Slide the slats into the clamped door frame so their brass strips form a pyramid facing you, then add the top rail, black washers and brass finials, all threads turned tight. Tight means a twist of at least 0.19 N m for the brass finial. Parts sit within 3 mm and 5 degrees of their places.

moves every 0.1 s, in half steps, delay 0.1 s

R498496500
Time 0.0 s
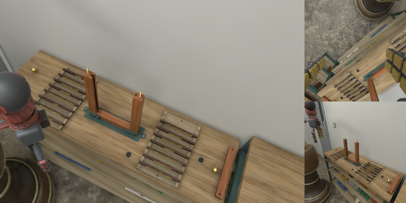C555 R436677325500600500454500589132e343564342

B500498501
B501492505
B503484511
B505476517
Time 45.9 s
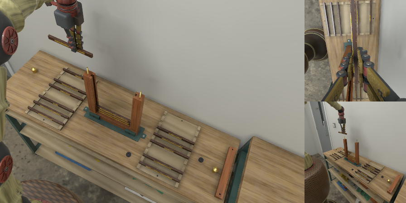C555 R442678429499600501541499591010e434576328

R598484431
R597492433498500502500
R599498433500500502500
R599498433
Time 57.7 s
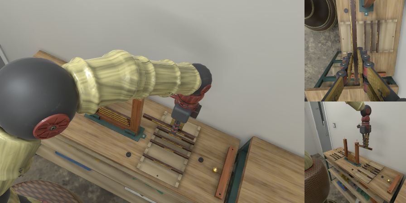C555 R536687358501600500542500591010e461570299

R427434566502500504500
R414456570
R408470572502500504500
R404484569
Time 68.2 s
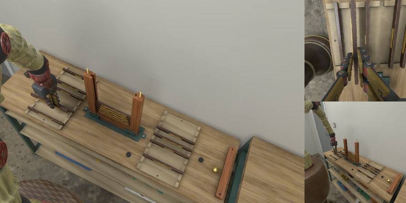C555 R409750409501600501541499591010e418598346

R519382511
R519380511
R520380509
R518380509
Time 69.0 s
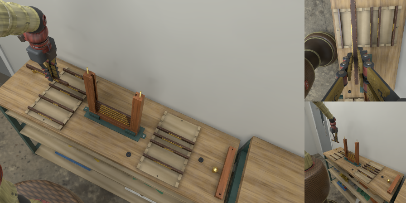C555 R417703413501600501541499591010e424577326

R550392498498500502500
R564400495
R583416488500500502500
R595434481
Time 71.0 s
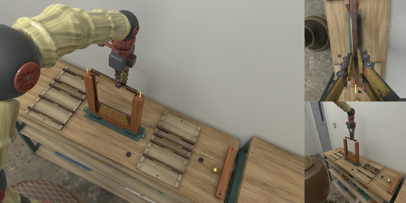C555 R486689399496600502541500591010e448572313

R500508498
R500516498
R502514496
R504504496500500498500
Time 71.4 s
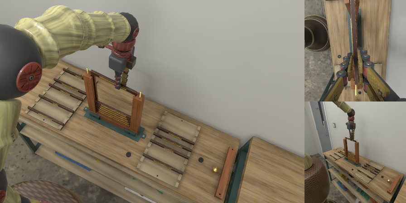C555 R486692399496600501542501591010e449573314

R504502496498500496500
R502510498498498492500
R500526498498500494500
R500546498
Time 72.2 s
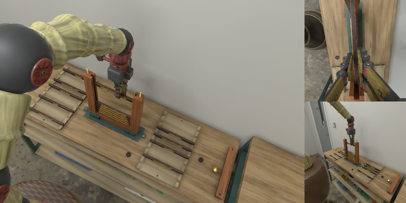C555 R486709399500600500541500591010e451577320

R498600498
R500596496
R500578496
R500558496
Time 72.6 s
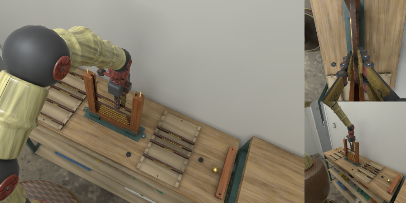C555 R485730399500600500542500591010e454585330

R498534496
R500518496502500500517
R500504498
R500502498500500500500
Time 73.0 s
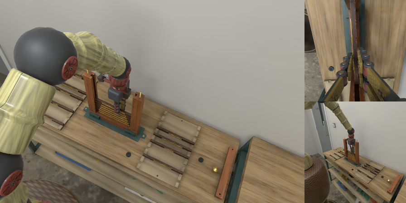C555 R485737399501600501542499591010e456590333

hold
hold
hold
hold
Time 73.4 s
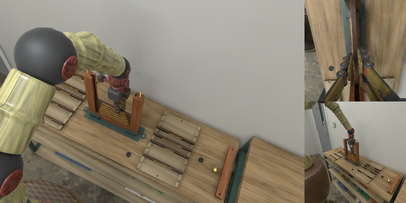C555 R485737399501600500541500591012e456590334

hold
hold
hold
R500496496
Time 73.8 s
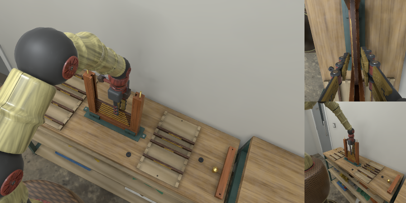C555 R485737399501600500541500591027e456590334

hold
R500492496
R500472498
R498450492
R486444463
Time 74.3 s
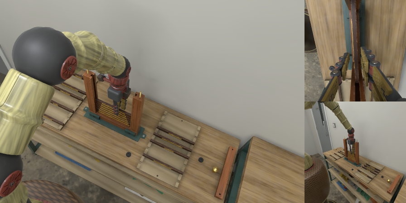C555 R485734399501600500541499591027e456589333

R469456428
R459476402
R463492394
R501512400
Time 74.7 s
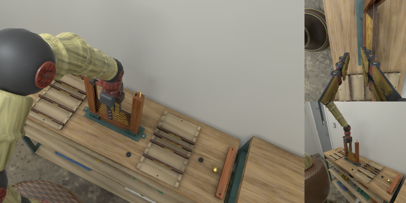C555 R478727381501600501541499591027e449579318

R546520414
R583528432
R601528447
R607530451
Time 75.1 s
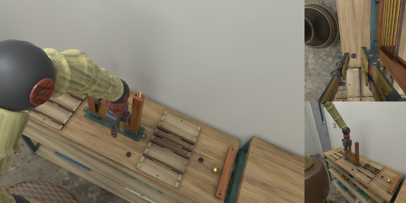C555 R488732368500600501542499591027e453579314

R606530453
R606528453
R606528455
R610532465
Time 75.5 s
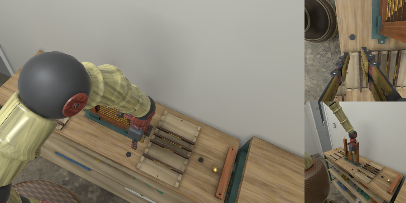C555 R509738359499600501542500591027e466583314

R611534479
R610538499
R607538519
R600538543
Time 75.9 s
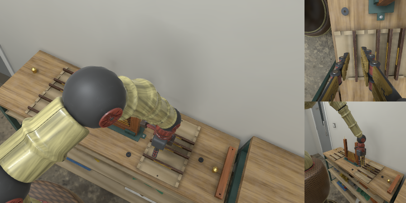C555 R534747357499600500542500591027e484595316

R593536559
R583536568
R573532572
R553524559502500498500
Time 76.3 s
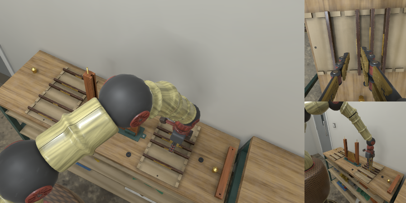C555 R552755369499600500542501591027e496608325

R536514542
R519504523
hold
hold
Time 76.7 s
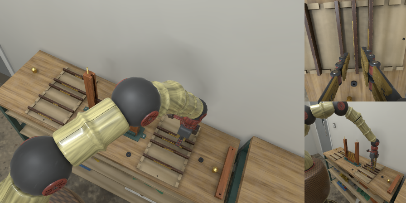C555 R557757375500600500542500591027e499613328

hold
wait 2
R496498502
hold
hold
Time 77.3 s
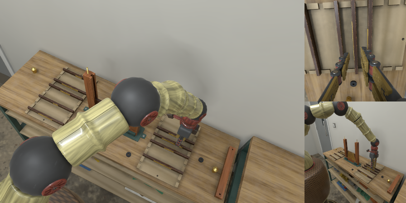C555 R557757375500600501542499591027e499613328

hold
R496508498
R496522500
R496534500
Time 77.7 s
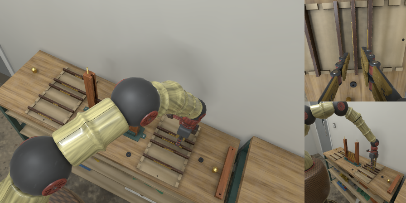C555 R557759375500600501542500591027e499614328

R500536500
R498530498
R498520498500500500473
R496508500
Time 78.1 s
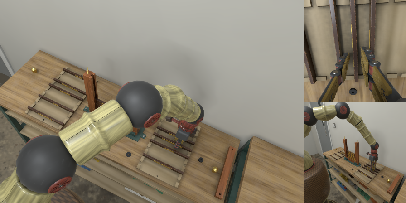C555 R557766375500600500542500591027e501619330

R496502500
hold
R498496498
hold
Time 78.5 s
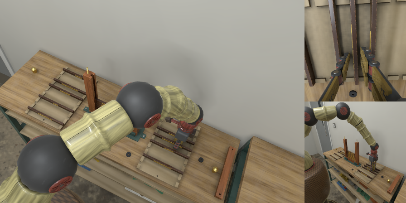C555 R557767375500600500542500591019e501620330

hold
hold
hold
hold
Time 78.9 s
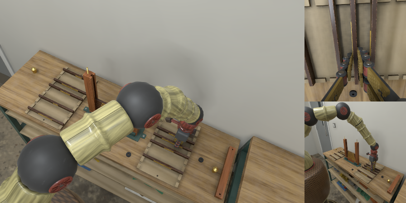C555 R557767375500600500542500591010e502620330

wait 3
R498472498
R496444498
R494410498
R488394497
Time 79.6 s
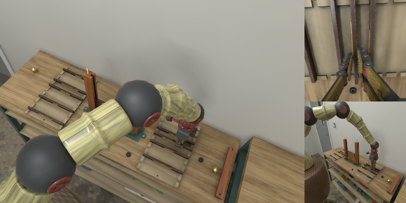C555 R557763375500600501542499591010e500616329

R488384499
R486382499
R486382499
R486380499
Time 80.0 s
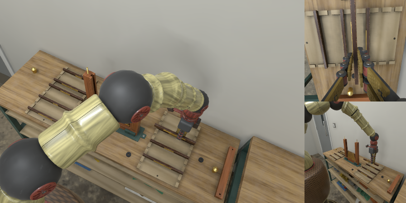C555 R555741375500600501541499591010e493603324

R484380497
R486378497
R484380497
R484382499
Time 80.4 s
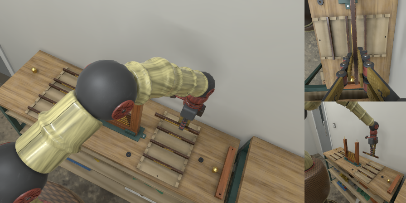C555 R552717375500600501542499591010e484590318

R478382503
R468384506
R451390512
R437400517
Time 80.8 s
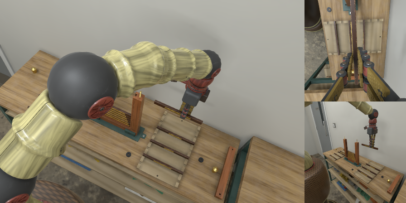C555 R548694376500600501542499591010e475581313

R423416524
R408432532500500504500
R398452537
R392470539502500504500
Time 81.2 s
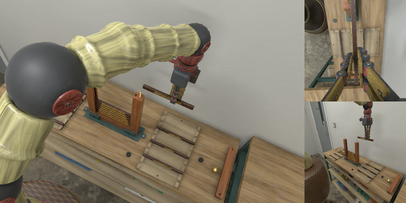C555 R534677380500600501542499591010e464574309

R390484541502500504500
R390492541
R390496541500500504500
R390500541502500506500
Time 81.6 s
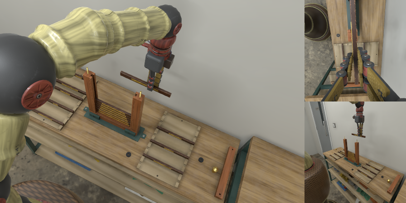C555 R512673389499600501542500591010e454570307

R392502541
R398510537
R425540526502500504500
R455570516
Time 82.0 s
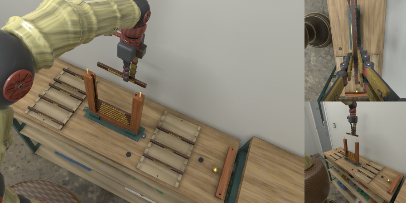C555 R491675397497600501542500591010e447569308

R486576503
R502556498
R504526494
hold
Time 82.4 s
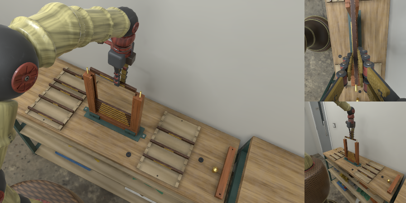C555 R485688400495600502542501591010e448572313

R500494496
hold
hold
hold
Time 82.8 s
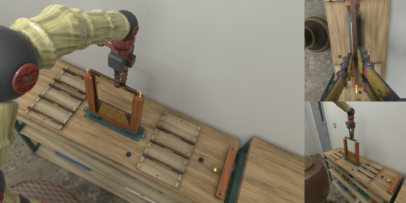C555 R485689399495600502542500591010e448572313

R504498498
R504498496
R504498496
hold
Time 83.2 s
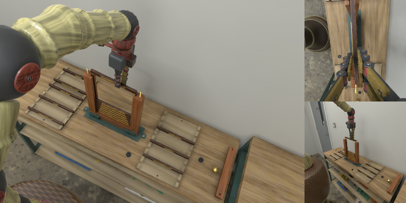C555 R486689399495600502542500591010e448572313

hold
R500506498
R500512498
R500512498
